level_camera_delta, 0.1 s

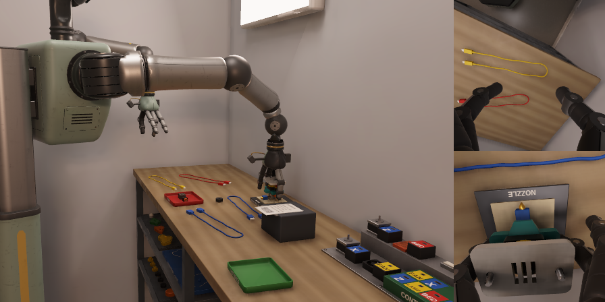R 169 383 1465, 0 100 2, -27 -2 96, 72, tips 0 -50 145, 23 77 145, 0 40 146, -23 78 145. L -324 220 1784, 0 100 0, -65 0 76, 70, tips 0 44 145, 23 -102 129, 0 -43 147, -23 -103 129. Base. Camera 431, 0 16 99, 100 -2 0

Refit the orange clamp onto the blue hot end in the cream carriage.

R500500500500500500485t500513499i500501500m500484498r500501500 L500500500500500500501t500500500i500500500m500500500r500500500 B500500500
